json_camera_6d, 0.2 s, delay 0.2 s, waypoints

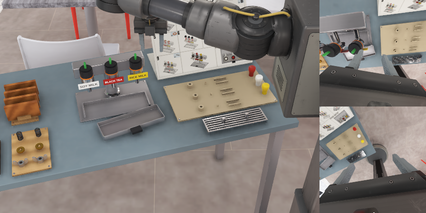R 494 -374 1409, 3 74 67, 100 -2 -2, 110. L -27 -208 1552, 3 74 67, 100 3 -8, 54. Base. Camera 1131, -3 -74 -67
{"right": {"position": [0.494, -0.374, 1.409], "rotation": [0.002, -0.671, 0.741, 1.000, -0.020, -0.021], "gripper": 0.110}, "left": {"position": [-0.027, -0.208, 1.552], "rotation": [0.080, -0.674, 0.734, 0.996, 0.033, -0.078], "gripper": 0.054}, "base": [0.000, 0.000, 0.000]}

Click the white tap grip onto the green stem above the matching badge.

{"right": {"position": [0.494, -0.373, 1.410], "rotation": [0.002, -0.671, 0.741, 1.000, -0.019, -0.021], "gripper": 0.110}, "left": {"position": [0.044, -0.201, 1.575], "rotation": [-0.211, -0.655, 0.726, 0.977, -0.164, 0.135], "gripper": 0.051}, "base": [0.001, 0.000, 0.000]}
